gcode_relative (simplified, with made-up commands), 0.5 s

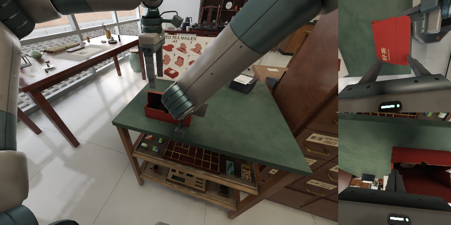R 573 29 93, 76 -7 -65, 15 99 6, 2. L 596 175 197, 1 -1 -100, -100 1 -1, 90. Base. Head 13 41. Camera 137 20 432, 74 17 -65, 22 -98 0

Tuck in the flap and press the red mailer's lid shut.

T1 G91 G1 X0.4 Y0.7 Z-0.1 A0.0 B0.3 C0.2 S16.8
T2 G91 G1 X1.5 Y-2.0 Z-19.8 A-0.2 B0.0 C-1.6 S90.2
